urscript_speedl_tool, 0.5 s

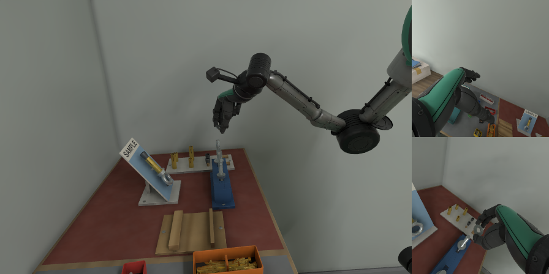R 29 216 714, -25 96 14, -23 -20 95, 23, tips 15 29 124, 24 67 125, 6 67 125, -10 42 56, -22 42 51. L 128 -171 146, -53 60 59, 78 8 62, 96, tips 15 12 123, 21 -106 124, 4 -106 125, -13 -107 122, -28 -104 102. Base. Camera 398, -2 33 94, 100 7 0

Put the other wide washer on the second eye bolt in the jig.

speedl(in_tool([0.038, -0.131, 0.016, 0.31, -0.35, 0.01]), a=5) # right
rq_move(234) # right
set_thumb([0.000, 0.000, 0.000]) # right
set_index([0.000, 0.000, 0.000]) # right
set_middle([0.000, 0.000, 0.000]) # right
set_ring([0.000, 0.000, 0.000]) # right
set_little([0.000, 0.000, 0.000]) # right
speedl(in_tool([0.000, 0.000, 0.000, 0.00, 0.00, 0.00]), a=5) # left
rq_move(0) # left
set_thumb([0.000, 0.000, 0.000]) # left
set_index([0.000, 0.000, 0.000]) # left
set_middle([0.000, 0.000, 0.000]) # left
set_ring([0.000, 0.000, 0.000]) # left
set_little([0.000, 0.000, 0.000]) # left
set_base([0.000, 0.000, 0.000])
